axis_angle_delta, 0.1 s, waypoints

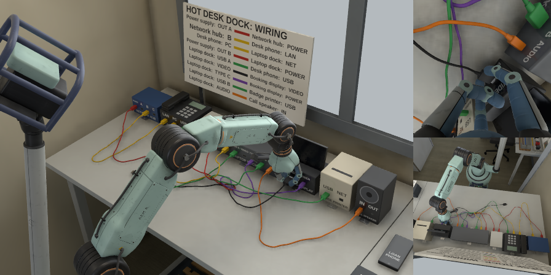R 621 -154 42, 21 3 -98, 98 0 21, 24, tips 0 28 103, 16 4 148, -15 3 147. Base. Camera -504 -883 1179, 59 56 -58, 65 -76 -7

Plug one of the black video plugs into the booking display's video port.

position: 0.2 -0.1 0.0; rotation: 0.04 -0.17 0.98 0.7; gripper: 1.0; index: -2.4 0.1 -1.1; middle: 2.4 0.1 -1.0
base: 0.0 -0.1 0.0
